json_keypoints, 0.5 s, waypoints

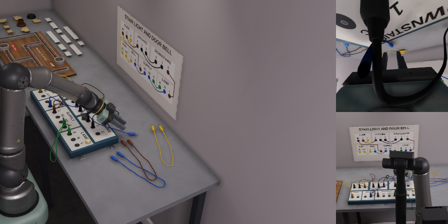R 531 43 58, 65 -41 -64, 54 84 0, 26. Base. Camera -151 -1177 1168, 49 64 -59, 83 -55 9
{"arm": {"points": [452.7, 92.7, 134.6, 518.5, 23.9, 58.0, 542.8, 62.4, 57.9]}, "base": [0.0, 0.0, 0.000]}

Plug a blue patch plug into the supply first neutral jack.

{"arm": {"points": [479.9, 65.2, 116.9, 544.2, 5.2, 32.2, 565.5, 45.5, 32.1]}, "base": [0.0, -0.1, 0.000]}
